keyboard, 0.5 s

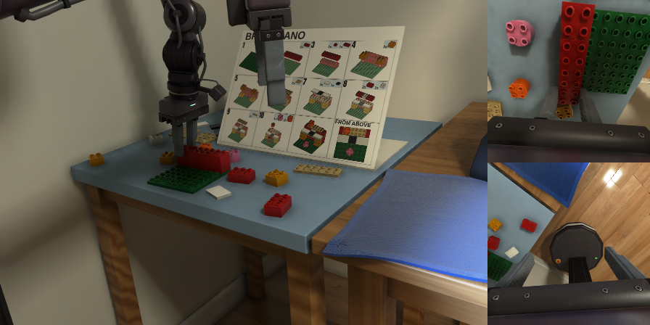R 23 118 587, 0 100 0, 6 0 -100, 110. L -162 322 986, -13 99 9, -57 0 -82, 30. Base. Camera 1129, -3 35 94, 100 9 0

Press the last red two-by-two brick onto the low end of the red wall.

L> d1 f3 s1 x30
